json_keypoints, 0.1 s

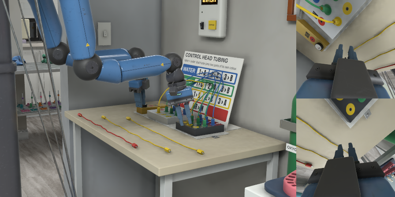R 491 -274 80, 18 -16 -97, 81 -53 24, 20. L 501 91 80, 19 16 -97, -81 -53 -24, 20. Base. Camera -380 -1514 466, 49 85 -20, 87 -50 1
{"right": {"points": [469.3, -254.5, 196.8, 474.9, -263.3, 75.6, 507.2, -284.4, 85.1]}, "left": {"points": [478.4, 71.9, 196.3, 484.5, 80.4, 75.0, 517.3, 101.9, 85.0]}, "base": [0.0, 0.0, 0.000]}

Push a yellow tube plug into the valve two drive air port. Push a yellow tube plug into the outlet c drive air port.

{"right": {"points": [470.1, -257.7, 193.7, 467.5, -280.4, 74.3, 501.9, -298.1, 83.5]}, "left": {"points": [475.8, 59.0, 194.1, 473.6, 82.5, 74.7, 508.7, 100.1, 84.4]}, "base": [0.0, 0.1, 0.000]}
